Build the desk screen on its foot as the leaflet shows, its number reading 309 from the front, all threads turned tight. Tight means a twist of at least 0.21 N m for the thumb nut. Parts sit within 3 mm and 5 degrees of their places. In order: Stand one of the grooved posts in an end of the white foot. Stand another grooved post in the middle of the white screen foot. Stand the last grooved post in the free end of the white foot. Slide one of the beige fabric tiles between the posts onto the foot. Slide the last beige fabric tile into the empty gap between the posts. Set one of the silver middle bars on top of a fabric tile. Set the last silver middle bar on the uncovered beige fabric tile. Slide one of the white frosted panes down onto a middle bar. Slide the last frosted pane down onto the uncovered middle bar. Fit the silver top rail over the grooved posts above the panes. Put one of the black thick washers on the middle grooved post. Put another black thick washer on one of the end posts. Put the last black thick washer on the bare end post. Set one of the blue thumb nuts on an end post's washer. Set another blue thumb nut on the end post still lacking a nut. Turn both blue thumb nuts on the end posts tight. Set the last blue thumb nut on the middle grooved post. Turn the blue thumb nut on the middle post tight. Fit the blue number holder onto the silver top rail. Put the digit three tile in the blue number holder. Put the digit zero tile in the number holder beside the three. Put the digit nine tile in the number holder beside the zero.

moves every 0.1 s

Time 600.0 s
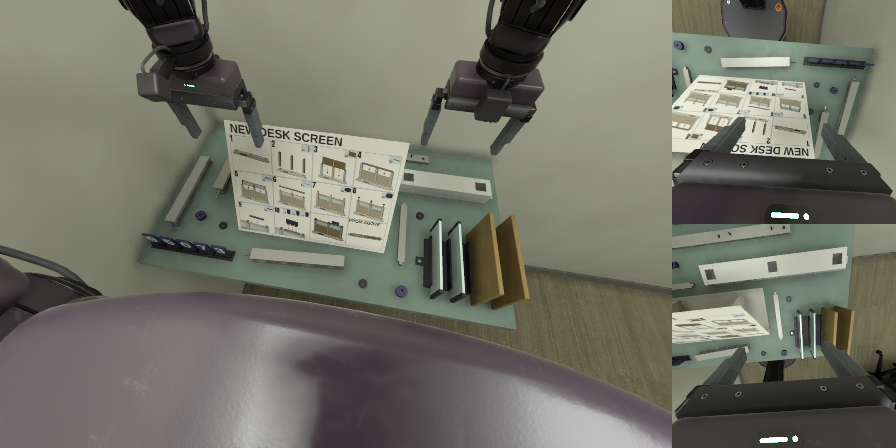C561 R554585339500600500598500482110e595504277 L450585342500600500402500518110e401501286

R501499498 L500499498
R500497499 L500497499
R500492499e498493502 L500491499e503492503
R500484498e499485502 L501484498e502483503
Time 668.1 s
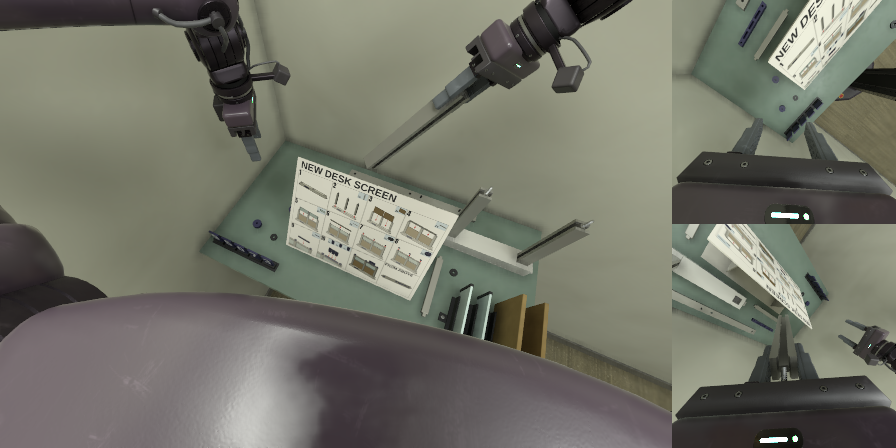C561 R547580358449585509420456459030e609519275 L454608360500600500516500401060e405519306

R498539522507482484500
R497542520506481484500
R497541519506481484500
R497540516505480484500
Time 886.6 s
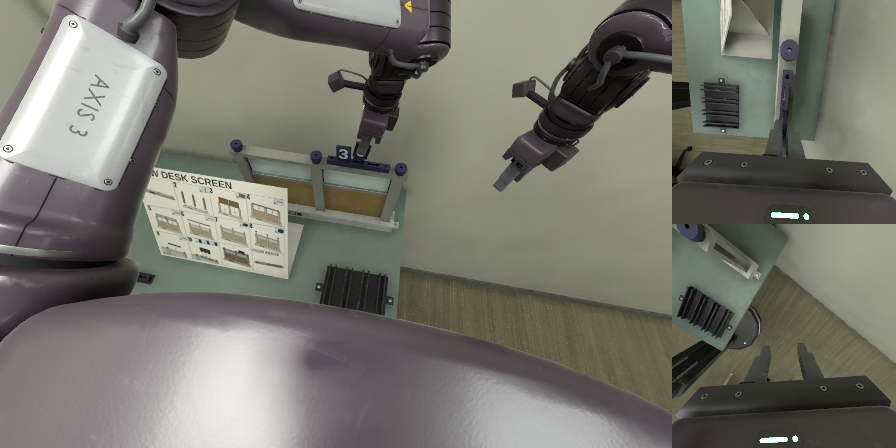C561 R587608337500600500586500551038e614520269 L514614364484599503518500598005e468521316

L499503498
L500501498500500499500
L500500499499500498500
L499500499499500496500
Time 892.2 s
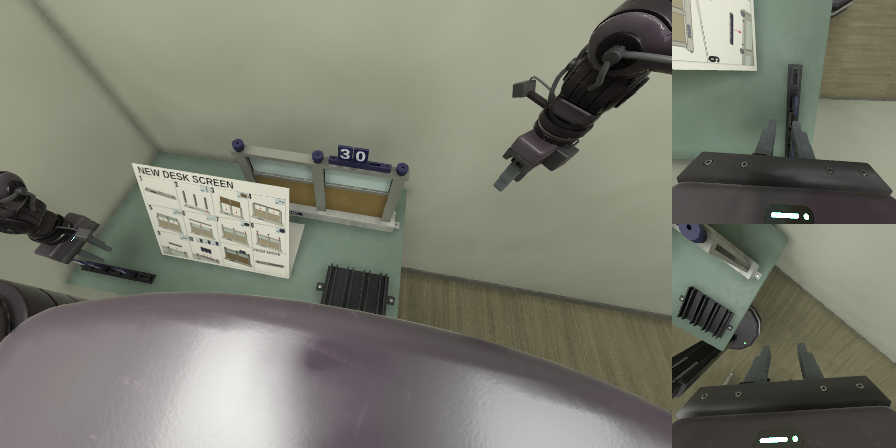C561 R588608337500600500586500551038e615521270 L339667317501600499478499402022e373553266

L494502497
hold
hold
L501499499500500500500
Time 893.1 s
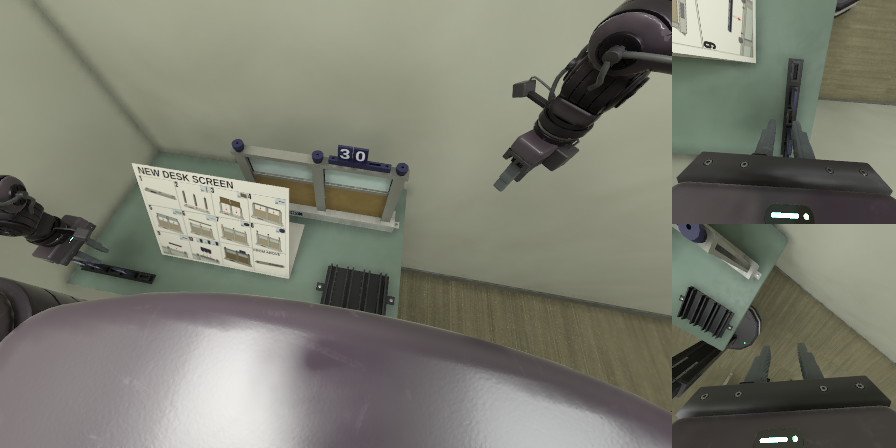C561 R588608337500600500586500551038e615521270 L337668317500600499482499402022e373553268

L504497498
hold
L502498499
hold
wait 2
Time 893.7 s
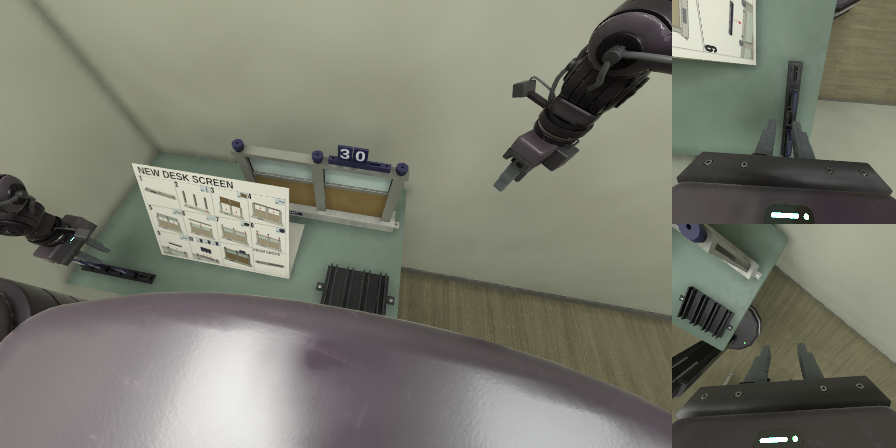C561 R588608337500600500586500551038e615521270 L338668316500600499482499402022e373553267

B500505500
B500516500
B500529499
B500537499
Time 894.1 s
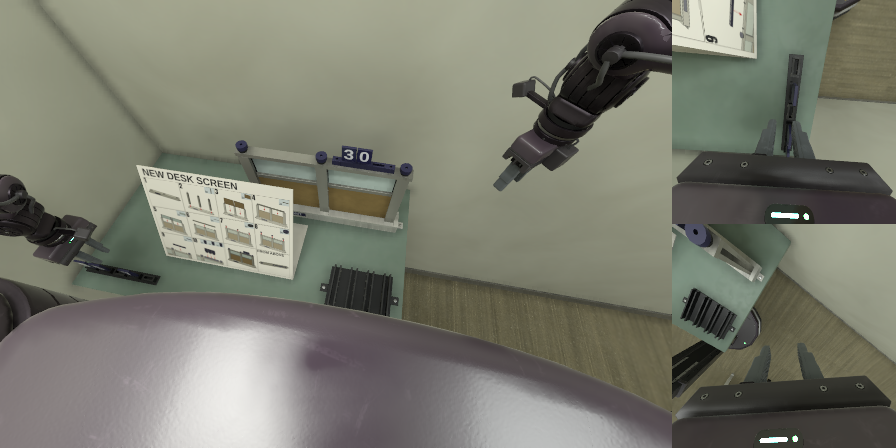C561 R587608337500600500586500551038e612521271 L337667317499600499482499402022e370553268

B499538500
B499532501
B500521500
hold
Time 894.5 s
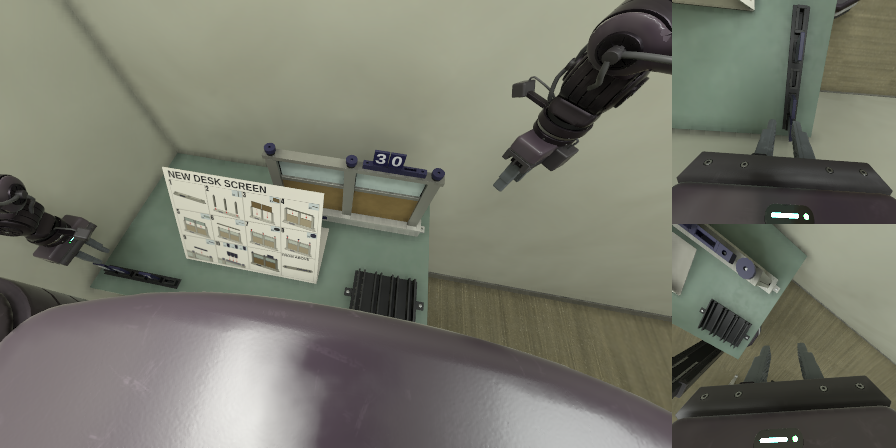C561 R589607337501600500586499551038e619521269 L340670316501600499482499402022e377553266

hold
hold
hold
hold
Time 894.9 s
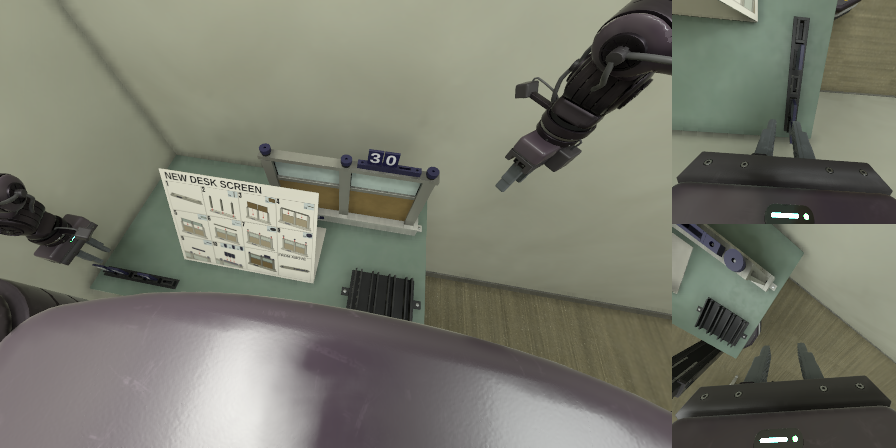C561 R588608337500600500586500550038e613521270 L338667317500600500482500402022e371553267

hold
hold
hold
hold
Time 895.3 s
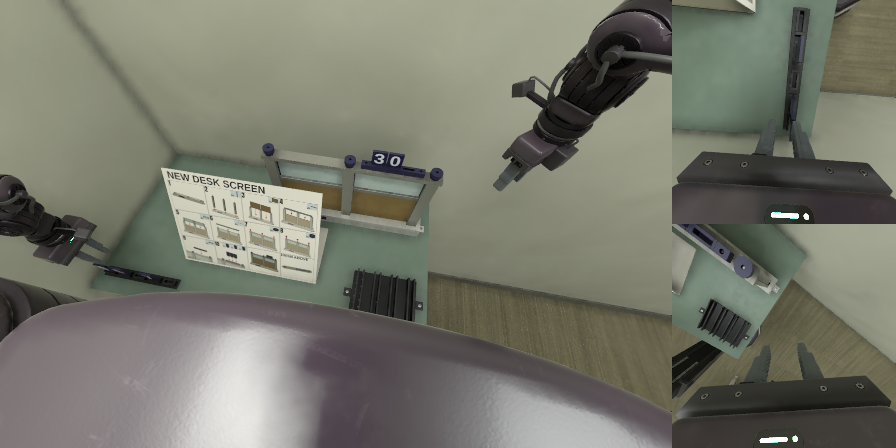C561 R588607337501600500586499551038e616521270 L339669316500600499482499402022e374553267

hold
R502500498 L497500497
R499499499 L490504496
L485507495
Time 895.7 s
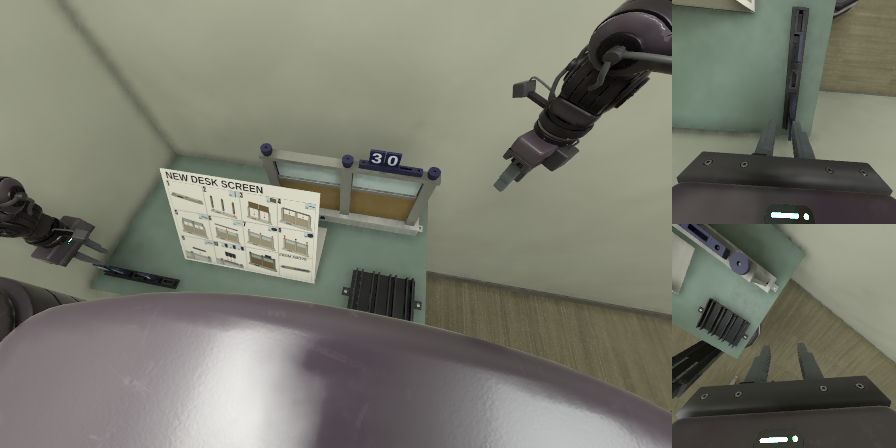C561 R587608337500600500586500551038e614521270 L336669316500600499482499402022e373553269

L483509494
L485507494501499500500
R502500498 L490503495
L496500497
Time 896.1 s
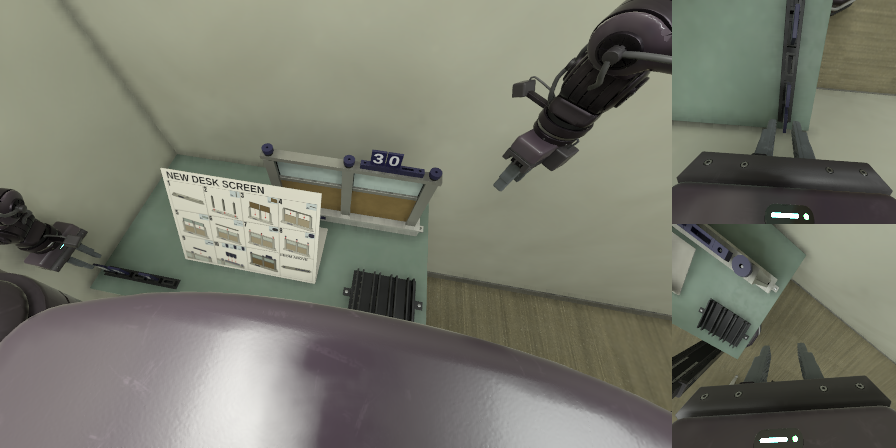C561 R588608337501600500586500551038e615521270 L330672314501600500483500402022e375555273

hold
hold
hold
hold
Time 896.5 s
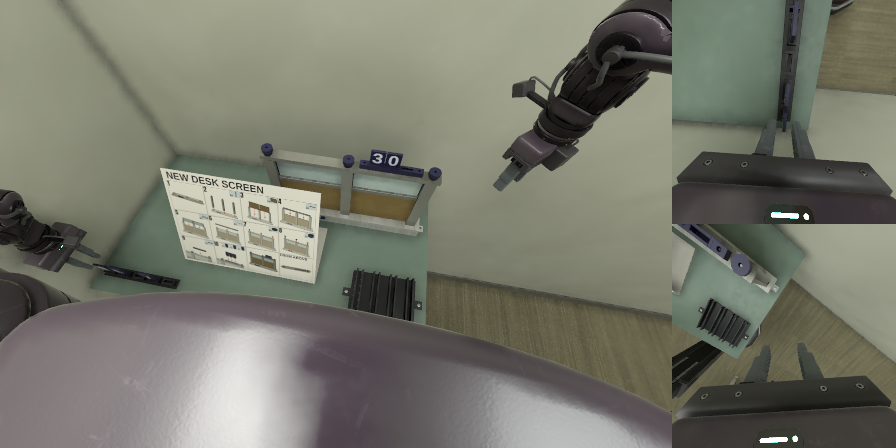C561 R588608337500600500586500551038e615521270 L329672314500600500483500402022e375555273

L501499498
L501500498
L501503498
L501507498
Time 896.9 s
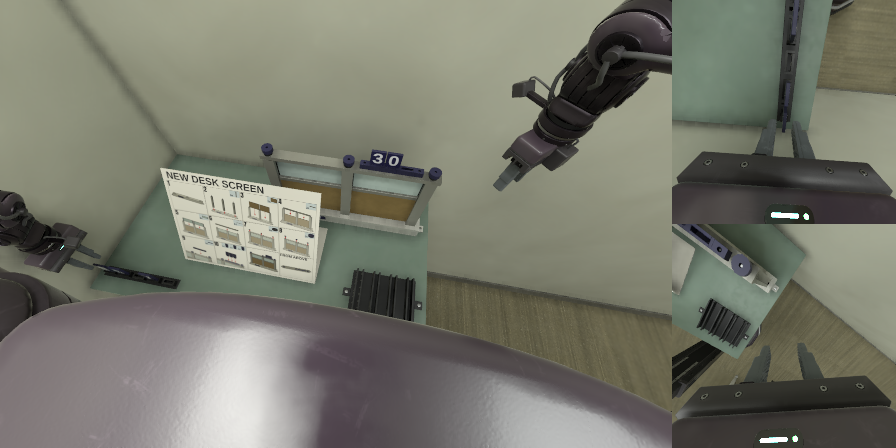C561 R588608337500600500586500551038e615521270 L329673314500600500483500402022e375555274

L500512499500499501500
L500517499
L501519498
L501516498500500500500
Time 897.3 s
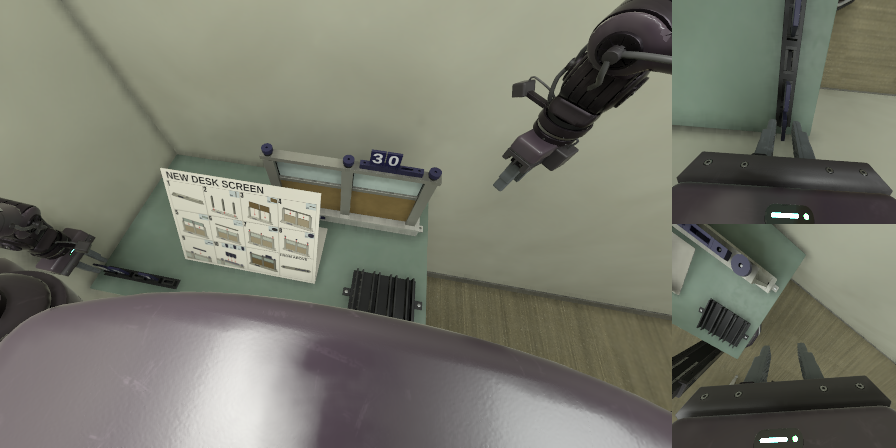C561 R588608337500600500586500551038e615521270 L329681314500600500483500401022e377559278

L501511498
L501507499500500500478
L501503499
hold
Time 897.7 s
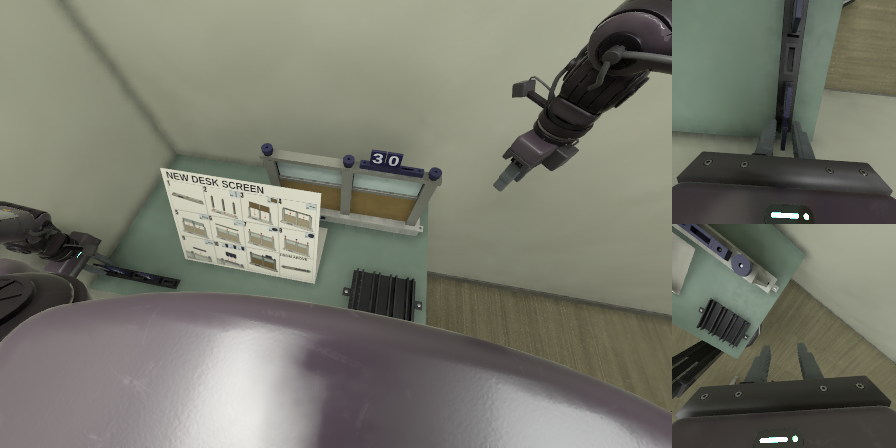C561 R588608337500600500586500551038e615521270 L329685313500600499484499401022e378564279

L501499499
hold
hold
hold
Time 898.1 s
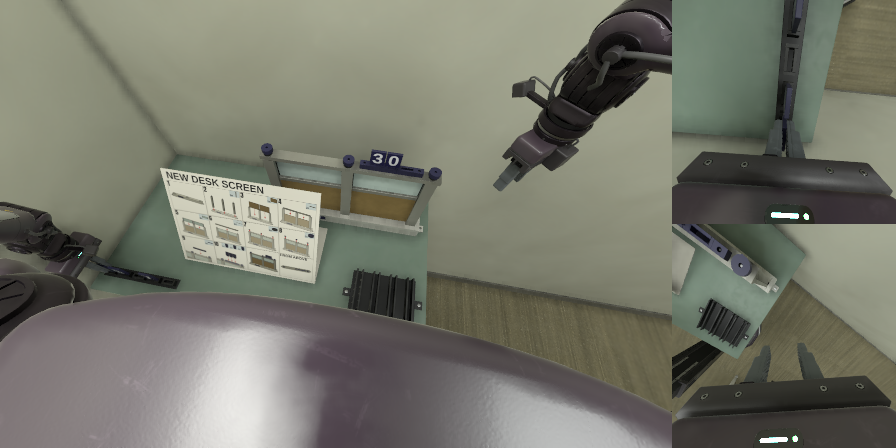C561 R588608337500600500586500551038e615521270 L329685313500600499484499401005e378564279

hold
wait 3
L500499499
hold
hold
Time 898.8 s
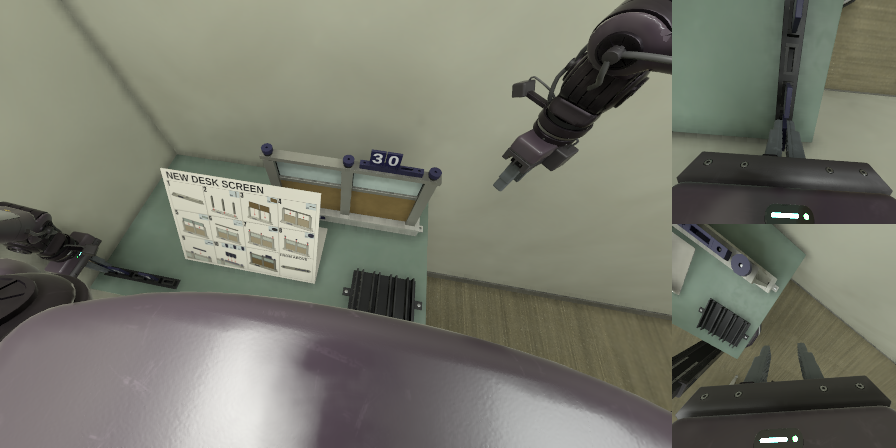C561 R588608337500600500586500551038e615521270 L329685314500600499484499401005e378564279

L500493498
L501485499e496493492
L503474503501501500500e492488489
L507465509500504500500e494483489
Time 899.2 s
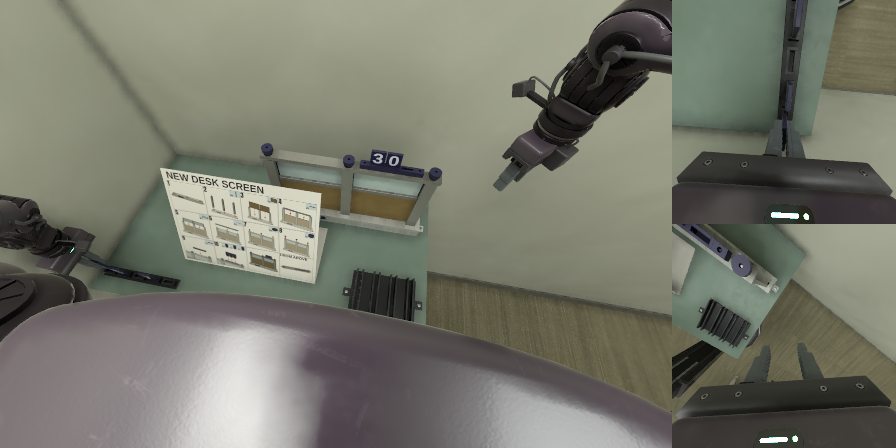C561 R588608337501600500586500551038e615521270 L329679314500600500483500401005e377560276

L514462519500507500500
L520464530500510500500
L525468538499513500500
L528472543499515500500
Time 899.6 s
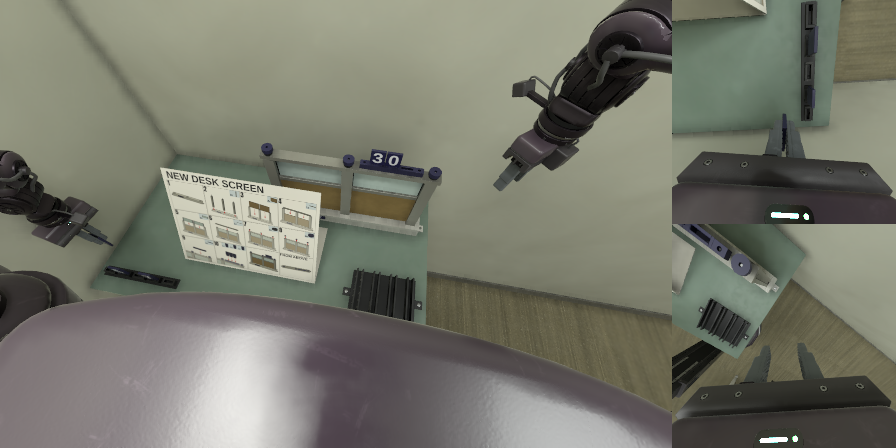C561 R588607337500600500586500551038e615521270 L338662329500600500466500406005e375555275

L530473546500515500500
L529473545500515500500
L530473543500516500500
L531473541500517500500
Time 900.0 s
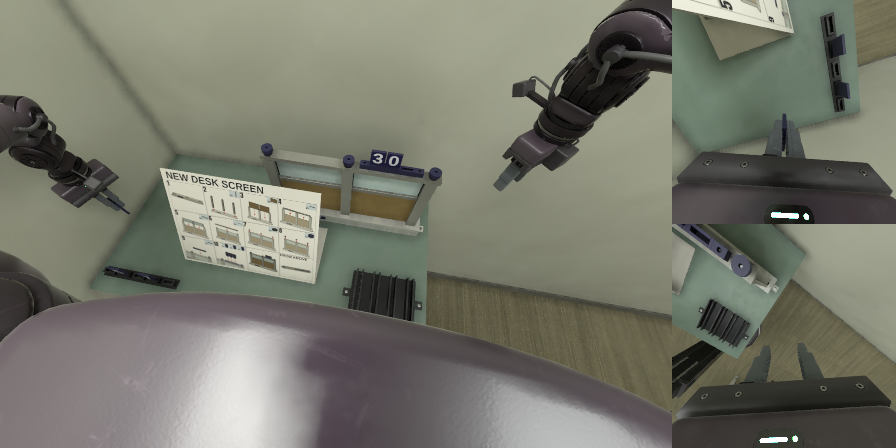C561 R588607337500600500586500551038e615521270 L351651349500600500444500417005e380555285

L535474537500519500500e518493530
L540475532500522500500e516489524
L546476526500525500500
L550477520500528500500
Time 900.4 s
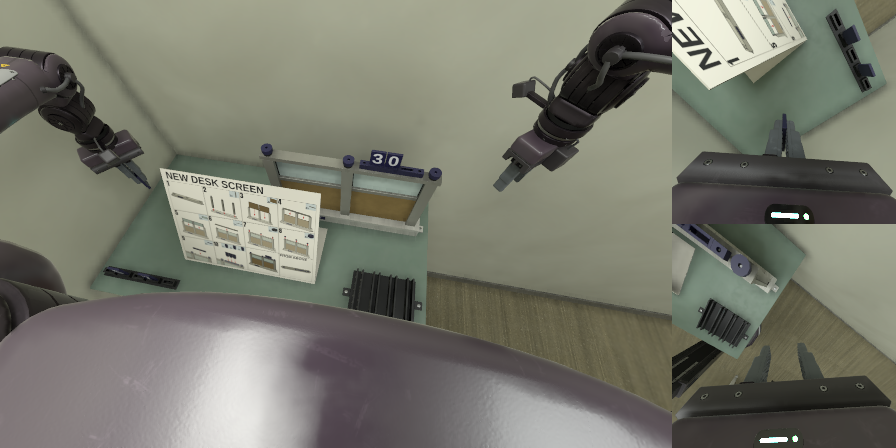C561 R587608337500600500586500551038e615521269 L368641363500600500419500442005e385551293

L552477517500529500500e509488514
L554478516500530500500e513485516
L554478516500530500500e517484519
L554478515500530500500e520484521
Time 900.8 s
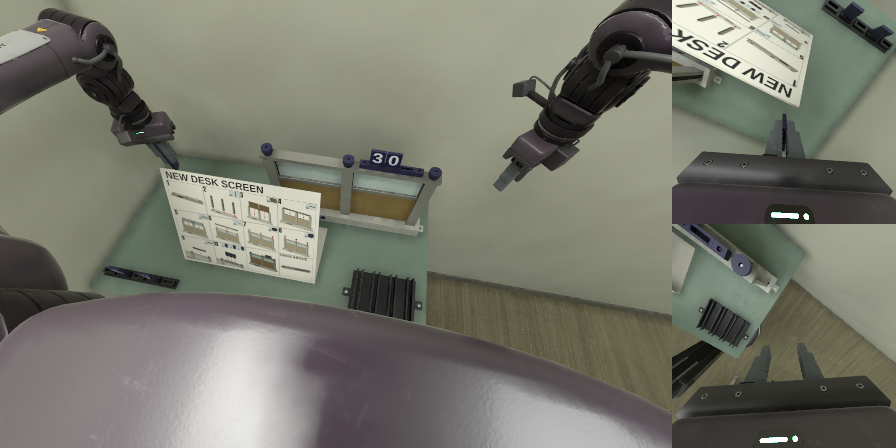C561 R587607337500600500586500551038e615520270 L391631372499600500401499484005e389544299

L554477511500530499500e520484520
L553478505499529499500e517487515
L553479496500526500500e514483510
L553480488500525500500e511482506
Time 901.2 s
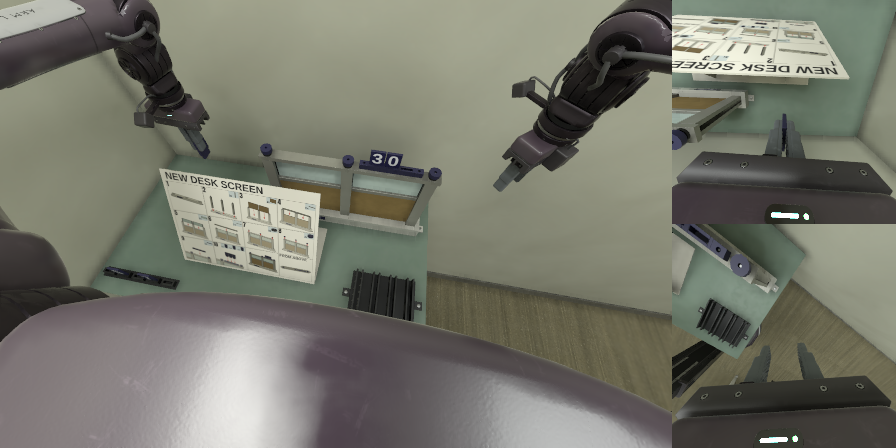C561 R587608336500600500586500551038e614520269 L415622373499600500404499527005e394537303

L553479482500524500500e510481504
L553480478500523499500e511480504
L553481478500523499500
L552482479499523500500e518483509
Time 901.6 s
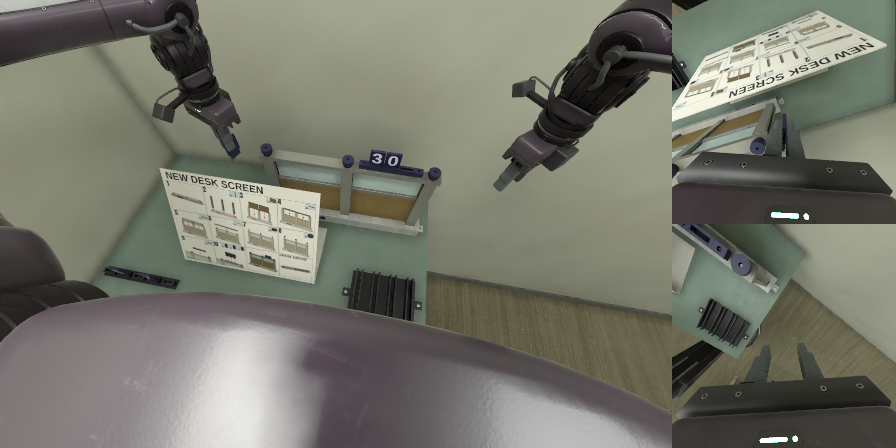C561 R587608337500600500586500551038e614520270 L435615367500600501417499556005e397529304

L547484481499521500500e520481509
L540486484500518500500e519484508
L527491487500512499500
L515495492500507499500
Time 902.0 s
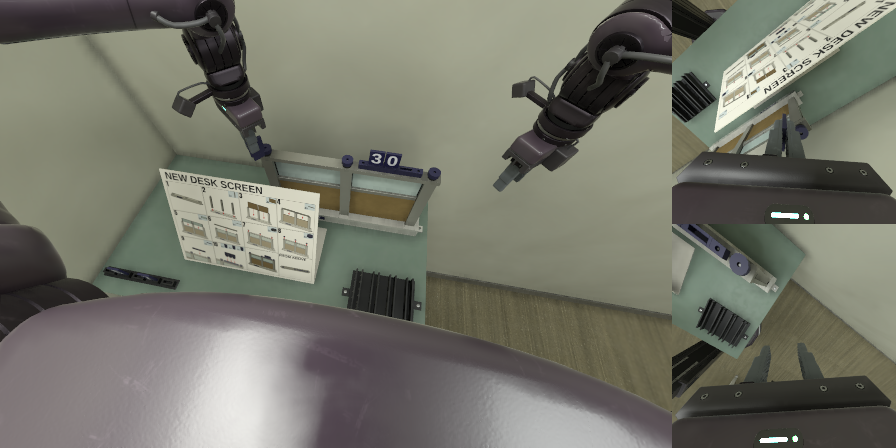C561 R587608337500600500586500551038e614520270 L452609360500600500436500576005e403523306

L506498496
L501499498
hold
L500499499500500500500
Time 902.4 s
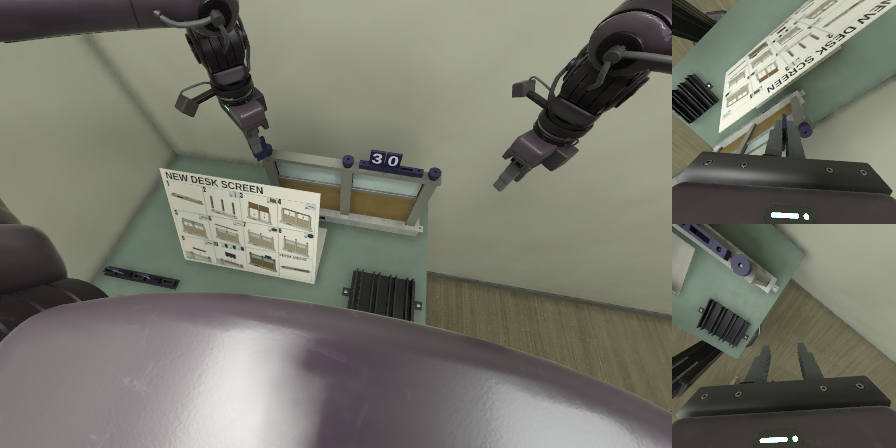C561 R587608337500600500586500551038e614520269 L454609359500600500437500577005e404523307

L500499499
B500493500
B500481500
B500468501
